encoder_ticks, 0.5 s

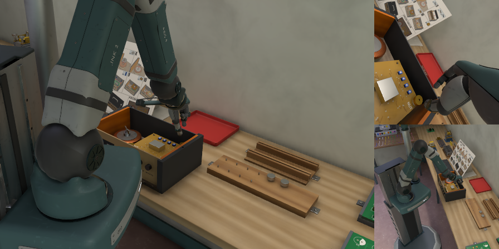R joints -75 25 129 -18 -12, 183 491 149, 15 10 -98, 10 99 12, 19, tips 15 23 124, 15 71 125, 6 44 74. Torso joints 649. Base. Camera 334 -535 722, -11 87 -48, 99 16 5
1195,2334,3510,1843,1917,19,15,23,124,15,71,125,6,44,74,649,0,0,2048

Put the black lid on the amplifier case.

1194,2334,3510,1843,1917,96,15,-12,123,21,105,124,4,100,126,649,0,0,2048
